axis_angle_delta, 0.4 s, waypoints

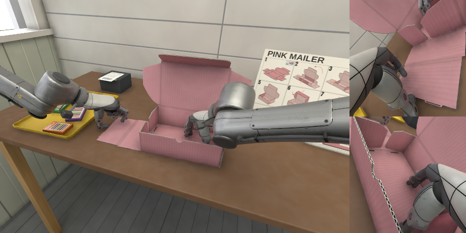R 598 -131 16, 3 1 -100, 69 72 3, 102, tips 9 -8 133, 26 109 135, 7 113 135, -11 43 72. L 585 181 10, 25 -4 -97, -73 65 -22, 27, tips 15 -20 122, 17 -80 123, 7 -47 80, -11 -44 71. Base. Camera 122 -235 411, 79 31 -52, 38 -92 3

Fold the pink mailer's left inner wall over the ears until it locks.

right position: -0.2 -0.2 -1.6; rotation: -0.31 0.95 0.06 1.7; gripper: 8.7; thumb: 0.2 1.0 0.2; index: 0.0 0.0 0.1; middle: 0.0 -0.2 0.2; ring: 0.0 0.0 0.0
left position: 0.0 0.9 -0.3; rotation: -0.93 -0.19 0.32 0.1; gripper: 2.7; thumb: 0.0 -0.1 0.1; index: 0.0 0.0 0.0; middle: 0.0 0.0 0.0; ring: 0.0 0.0 0.0
base: 0.0 0.0 0.0
